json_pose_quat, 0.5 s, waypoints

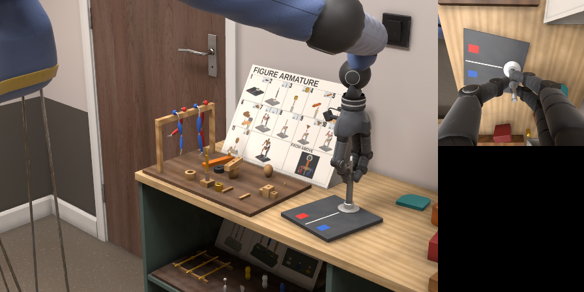R 761 -551 116, 0 0 -100, 98 -19 1, 0, tips 0 -13 176, 15 10 177, -15 9 177. Base. Camera -769 -1289 825, 75 56 -35, 60 -80 -1
{"arm": {"position": [0.761, -0.551, 0.116], "rotation": [0.003, 0.771, 0.637, 0.001], "gripper": 0.000, "thumb": [0.000, -0.013, 0.176], "index": [0.015, 0.010, 0.177], "middle": [-0.015, 0.009, 0.177]}, "base": [0.000, 0.000, 0.000]}

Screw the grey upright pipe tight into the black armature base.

{"arm": {"position": [0.762, -0.549, 0.117], "rotation": [0.004, 0.889, 0.457, 0.002], "thumb": [0.000, 0.007, 0.166], "index": [0.015, -0.005, 0.170], "middle": [-0.015, -0.006, 0.170]}}
